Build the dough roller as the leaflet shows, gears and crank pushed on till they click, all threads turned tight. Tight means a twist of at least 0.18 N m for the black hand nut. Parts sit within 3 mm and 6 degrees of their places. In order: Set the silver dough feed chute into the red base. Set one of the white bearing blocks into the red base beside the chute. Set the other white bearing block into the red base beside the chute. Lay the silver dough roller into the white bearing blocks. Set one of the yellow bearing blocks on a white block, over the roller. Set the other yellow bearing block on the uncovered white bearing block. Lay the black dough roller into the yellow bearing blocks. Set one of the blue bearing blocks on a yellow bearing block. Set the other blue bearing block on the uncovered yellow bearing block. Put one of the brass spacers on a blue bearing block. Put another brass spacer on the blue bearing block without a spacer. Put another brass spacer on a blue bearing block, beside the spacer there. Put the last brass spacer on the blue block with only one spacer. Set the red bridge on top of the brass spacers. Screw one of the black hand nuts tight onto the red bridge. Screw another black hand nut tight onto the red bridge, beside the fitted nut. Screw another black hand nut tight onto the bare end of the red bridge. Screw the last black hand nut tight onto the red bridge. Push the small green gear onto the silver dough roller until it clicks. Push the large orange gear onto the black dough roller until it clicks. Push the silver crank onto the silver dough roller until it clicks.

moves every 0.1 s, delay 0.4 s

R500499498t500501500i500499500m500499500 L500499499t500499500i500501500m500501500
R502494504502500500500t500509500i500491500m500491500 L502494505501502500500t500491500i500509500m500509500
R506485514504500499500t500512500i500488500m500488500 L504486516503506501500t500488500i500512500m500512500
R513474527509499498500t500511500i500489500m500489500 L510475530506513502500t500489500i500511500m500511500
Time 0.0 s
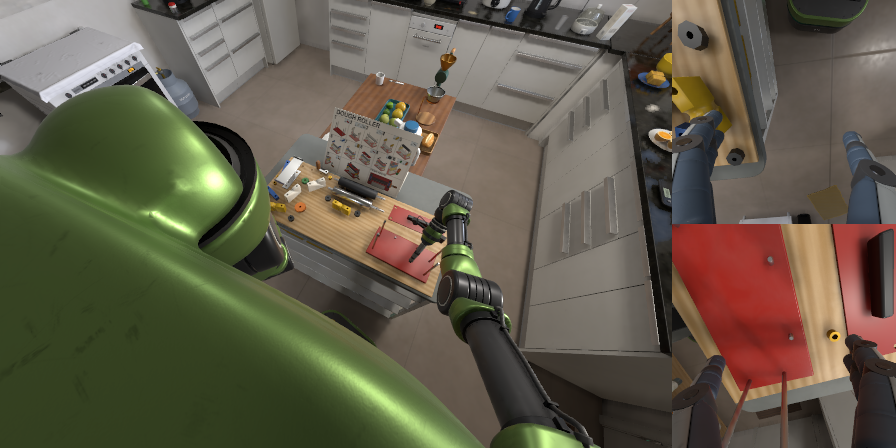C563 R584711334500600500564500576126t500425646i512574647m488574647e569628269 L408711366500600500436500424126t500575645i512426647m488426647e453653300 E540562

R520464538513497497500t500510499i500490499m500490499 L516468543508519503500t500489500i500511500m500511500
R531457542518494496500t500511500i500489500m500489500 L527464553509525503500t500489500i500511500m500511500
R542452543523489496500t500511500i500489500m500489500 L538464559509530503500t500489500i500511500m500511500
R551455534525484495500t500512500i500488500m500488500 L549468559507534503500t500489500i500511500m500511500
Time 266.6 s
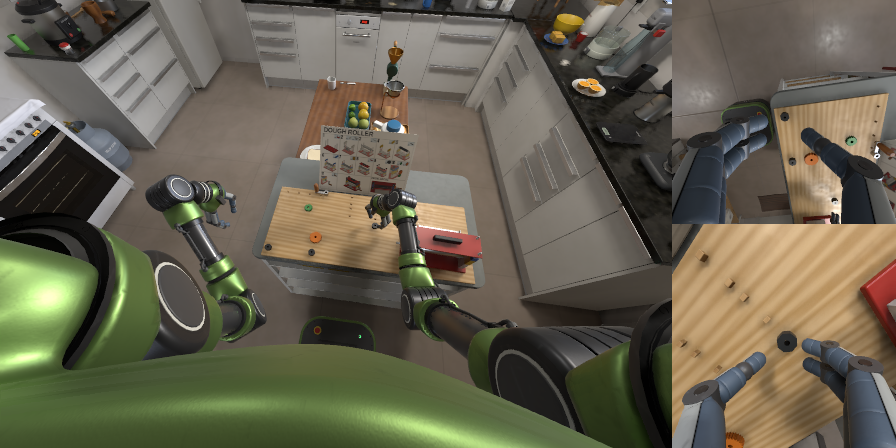C563 R541715366500600500568500427039t500471645i512528646m488528646e554652267 L405668344501600500533499594036t500527645i512474646m488474647e437656263 E508562

hold
hold
L502500499
R501499499 L503500499
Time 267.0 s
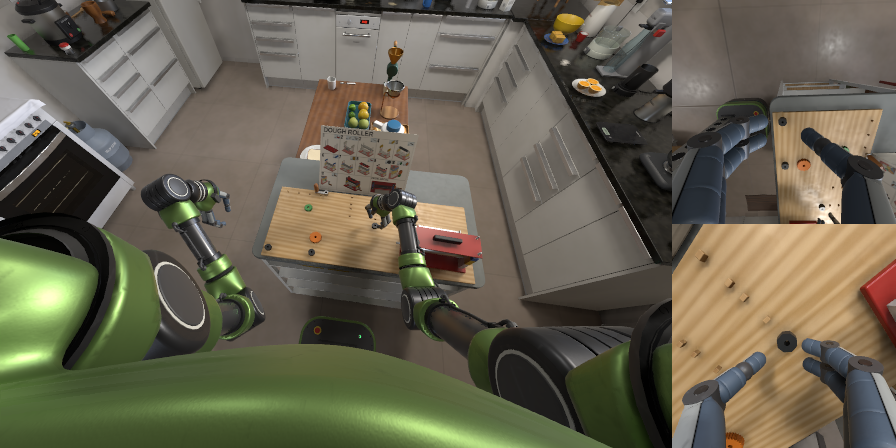C563 R541715366500600500568500427039t500471645i512528646m488528646e554652267 L402667344501600500526500596036t500527645i512474646m488474647e436655264 E508562

hold
hold
hold
hold
hold
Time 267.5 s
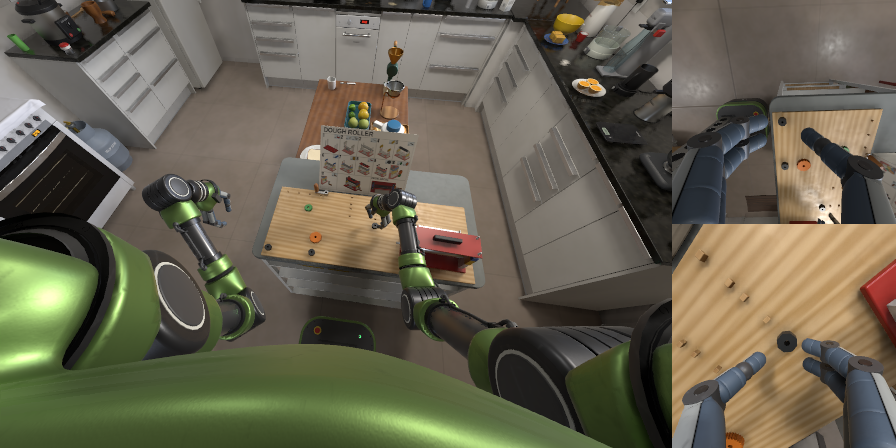C563 R541715366500600500568500427039t500471645i512528646m488528646e554652267 L402668344501600500527500596036t500527645i512474646m488474647e437656264 E508562

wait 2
R502511498
R503521497500500501500
R503529497
R502526498
R501518499
hold
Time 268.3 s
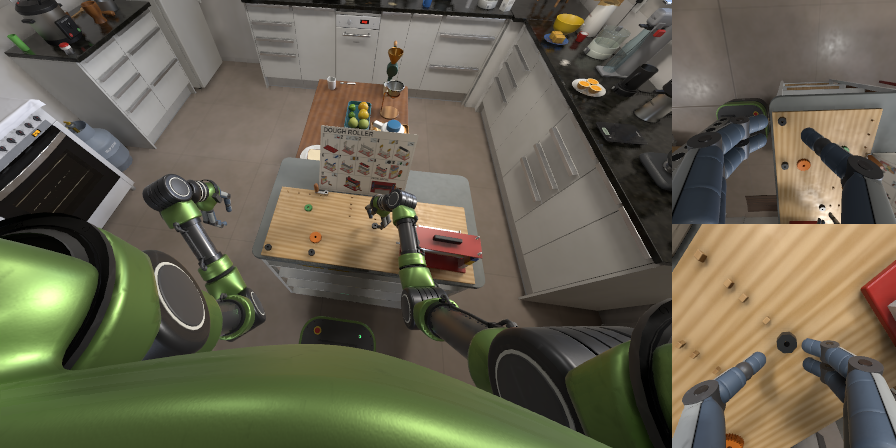C563 R542717366500600500568500427039t500471645i512528646m488528646e554652267 L402668344501600500527500596036t500527645i512474646m488474647e437656264 E508562

hold
hold
hold
Rt500504500i500495500m500496500
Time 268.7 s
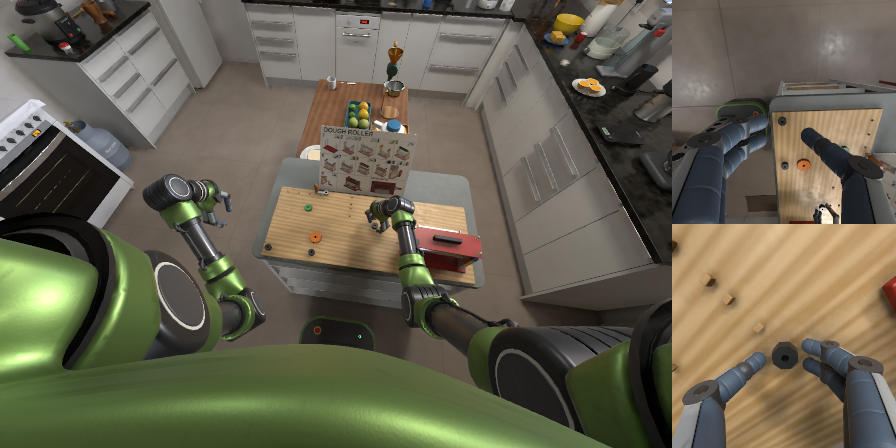C563 R542725365500600500568500427039t500471645i512528646m488528646e554651268 L402668344501600500527500596036t500527645i512474646m488474647e437656264 E508562

R501500499
Rt500504500m500496500
Rt500504500i500496500m500496500
R500500499t500504500i500496500m500496500
Rt500504500i500496500m500496500
Rt500504500i500496500m500496500
